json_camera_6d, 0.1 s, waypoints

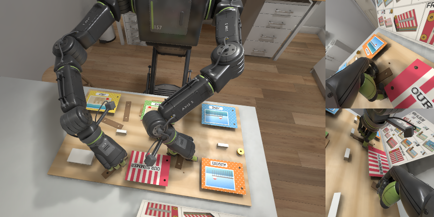R -154 183 599, -1 54 84, 79 52 -32, 0, tips 21 44 80, 17 50 125, 6 43 74, -10 40 66, -22 39 60. L 69 189 627, -2 54 84, -96 -25 14, 21, tips 17 -22 107, 17 -72 107, 6 -44 74, -10 -40 66, -21 -39 59. Base. Camera 636, 2 -54 -84
{"right": {"position": [-0.154, 0.183, 0.599], "rotation": [0.612, -0.661, 0.433, 0.790, 0.521, -0.322], "gripper": 0.000, "thumb": [0.021, 0.044, 0.080], "index": [0.017, 0.050, 0.125], "middle": [0.006, 0.043, 0.074], "ring": [-0.010, 0.040, 0.066], "little": [-0.022, 0.039, 0.060]}, "left": {"position": [0.069, 0.189, 0.627], "rotation": [-0.290, 0.804, -0.519, -0.957, -0.254, 0.141], "gripper": 0.021, "thumb": [0.017, -0.022, 0.107], "index": [0.017, -0.072, 0.107], "middle": [0.006, -0.044, 0.074], "ring": [-0.010, -0.040, 0.066], "little": [-0.021, -0.039, 0.059]}, "base": [0.000, 0.000, 0.000]}

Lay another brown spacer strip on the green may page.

{"right": {"position": [-0.155, 0.183, 0.599], "rotation": [0.614, -0.665, 0.425, 0.789, 0.525, -0.320], "gripper": 0.000, "thumb": [0.021, 0.044, 0.080], "index": [0.016, 0.052, 0.126], "middle": [0.006, 0.043, 0.074], "ring": [-0.010, 0.040, 0.066], "little": [-0.023, 0.039, 0.060]}, "left": {"position": [0.069, 0.189, 0.628], "rotation": [-0.291, 0.804, -0.519, -0.957, -0.255, 0.141], "gripper": 0.019, "thumb": [0.017, -0.025, 0.106], "index": [0.017, -0.069, 0.108], "middle": [0.006, -0.044, 0.074], "ring": [-0.010, -0.040, 0.066], "little": [-0.021, -0.039, 0.060]}, "base": [0.000, 0.000, 0.000]}
